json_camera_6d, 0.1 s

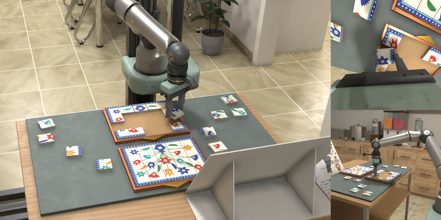R 33 -1 1868, -4 84 54, -72 35 -60, 48. Base. Camera 1069, 5 -84 -54
{"arm": {"position": [0.033, -0.001, 1.868], "rotation": [0.694, 0.416, -0.588, -0.719, 0.350, -0.601], "gripper": 0.048}, "base": [0.000, 0.000, 0.000]}

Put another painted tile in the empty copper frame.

{"arm": {"position": [0.020, 0.013, 1.847], "rotation": [0.936, 0.225, -0.272, -0.350, 0.487, -0.800], "gripper": 0.038}, "base": [0.000, 0.000, 0.000]}
